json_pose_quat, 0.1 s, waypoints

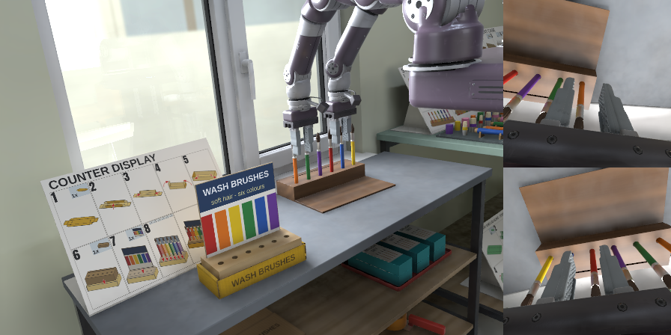R 534 -64 172, 1 0 -100, 10 99 0, 34. L 551 89 172, 0 0 -100, 10 100 0, 34. Base. Camera -358 935 502, 78 -56 -29, -60 -79 -11
{"right": {"position": [0.534, -0.064, 0.172], "rotation": [0.005, 0.050, 0.999, 0.000], "gripper": 0.034}, "left": {"position": [0.551, 0.089, 0.172], "rotation": [0.001, 0.049, 0.999, 0.001], "gripper": 0.034}, "base": [0.000, 0.000, 0.000]}

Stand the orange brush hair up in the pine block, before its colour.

{"right": {"position": [0.535, -0.065, 0.171], "rotation": [0.005, 0.043, 0.999, 0.001]}, "left": {"position": [0.552, 0.089, 0.171], "rotation": [0.000, 0.046, 0.999, 0.002]}, "base": [0.000, 0.001, 0.000]}
